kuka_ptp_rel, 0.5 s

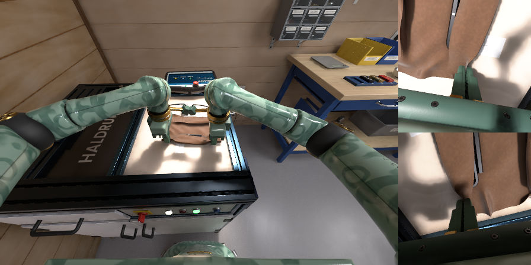R joints 77 19 -70 97 117 -130 30, 477 -57 918, 0 1 -100, 100 -4 0, 2. L joints 84 31 -79 100 118 -117 15, 486 125 918, 0 0 -100, -100 3 0, 2. Torso joints 294. Base. Head 0 49. Camera 162 0 1327, 66 0 -75, 0 -100 0

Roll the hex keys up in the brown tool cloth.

R: PTP_REL {A1 1.00, A2 -0.22, A3 0.62, A4 -0.06, A5 1.99, A6 -1.62, A7 1.24}
R: GRIP(0.0)
L: PTP_REL {A1 1.47, A2 -0.14, A3 0.02, A4 -0.51, A5 1.69, A6 -0.75, A7 0.17}
L: GRIP(1.2)
